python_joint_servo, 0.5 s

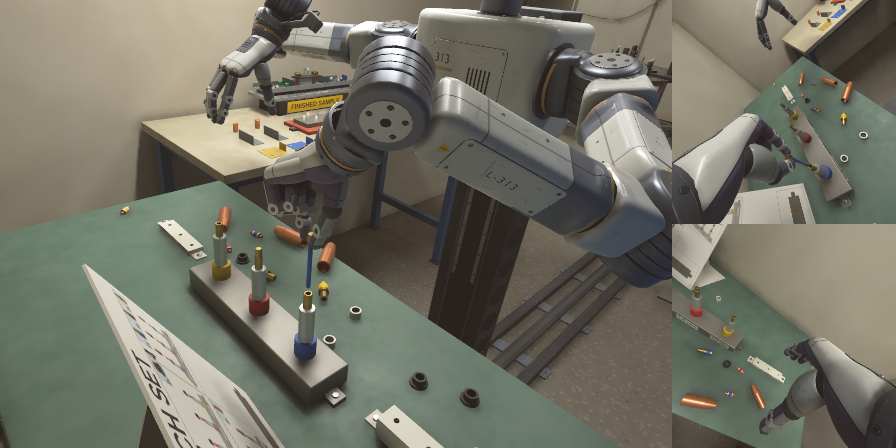R joints 79 73 -58 138 71 -90 61, 430 -260 262, 0 0 -100, 100 0 0, 96, tips 15 -12 123, 21 106 124, 4 106 125, -13 107 122, -28 104 102. L joints 72 35 -52 83 99 -87 -46, 577 125 229, 1 -3 -100, 0 100 -3, 0, tips 16 -36 124, 16 -56 126, 7 -45 63, -10 -43 56, -22 -42 51. Torso joints 692. Base. Camera 879 488 502, -60 -64 -48, -75 66 7
right.servo_j([1.372, 1.281, -1.005, 2.410, 1.238, -1.562, 1.062])
right.gripper.move(0.096)
right.move_thumb(0.015, -0.012, 0.123)
right.move_index(0.021, 0.106, 0.124)
right.move_middle(0.004, 0.106, 0.125)
right.move_ring(-0.013, 0.107, 0.122)
right.move_little(-0.028, 0.104, 0.102)
left.servo_j([1.258, 0.607, -0.911, 1.447, 1.731, -1.522, -0.797])
left.gripper.move(0.000)
left.move_thumb(0.016, -0.036, 0.124)
left.move_index(0.016, -0.056, 0.126)
left.move_middle(0.007, -0.045, 0.063)
left.move_ring(-0.010, -0.043, 0.056)
left.move_little(-0.022, -0.042, 0.051)
torso.move(0.692)
base.move(0.000, 0.000, 0.000)

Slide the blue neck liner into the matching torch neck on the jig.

left.servo_j([1.238, 0.615, -0.906, 1.451, 1.733, -1.508, -0.811])
left.move_thumb(0.017, -0.047, 0.121)
left.move_index(0.018, -0.046, 0.122)
left.move_middle(0.006, -0.045, 0.063)
left.move_ring(-0.011, -0.043, 0.056)
